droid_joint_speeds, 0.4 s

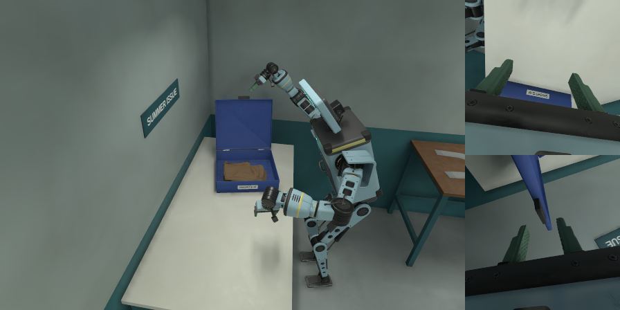R joints 133 71 -61 80 -87 91 -163, 529 -514 512, 70 19 -69, -1 97 26, 44. L joints 111 67 -86 90 -68 83 115, 506 369 191, 0 -41 -91, 100 5 -2, 90. Torso joints 437. Base. Camera 706 1491 1292, -2 -83 -55, -100 2 1

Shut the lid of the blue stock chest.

[-0.13, -0.03, -0.03, -0.02, 0.00, -0.16, -0.03, 0.68, 0.00, 0.00, 0.00, 0.00, 0.00, 0.00, 0.00, 0.18, 0.000, 0.000, 0.000, 0.000]
